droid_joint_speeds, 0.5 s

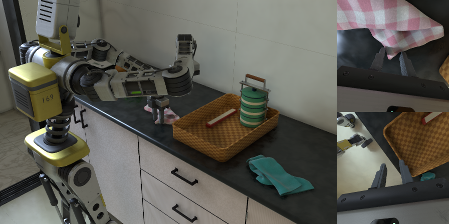R joints 113 65 -102 108 102 -95 -27, 409 -306 253, -1 0 -100, 94 -35 -1, 30. L joints 84 -12 -118 54 102 -65 59, 462 -89 18, 0 0 -100, -11 -99 0, 36. Torso joints 478. Base. Camera -657 -1284 962, 62 62 -48, 70 -71 -2

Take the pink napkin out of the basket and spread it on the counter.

[0.00, 0.00, 0.00, -0.01, 0.00, 0.00, 0.00, 0.73, -0.05, -0.03, 0.00, -0.07, 0.00, 0.00, -0.04, 0.77, 0.000, 0.000, 0.000, 0.000]
